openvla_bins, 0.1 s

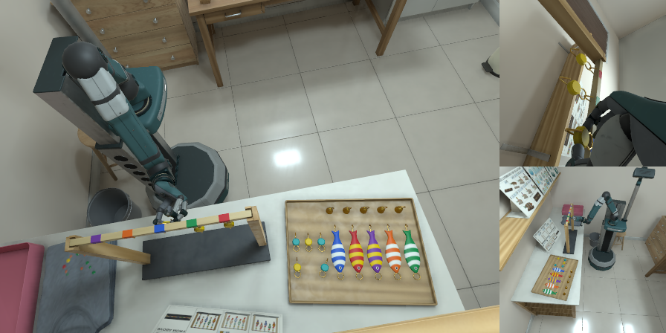R -222 160 736, -16 80 -58, 84 -19 -50, 14, tips 17 26 106, 18 65 107, 6 44 67. Base. Camera 1908, -10 -40 -91

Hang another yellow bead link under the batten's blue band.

128 131 129 128 128 129 31 128 128 128 128 128 128 128 128 128 128 128 128
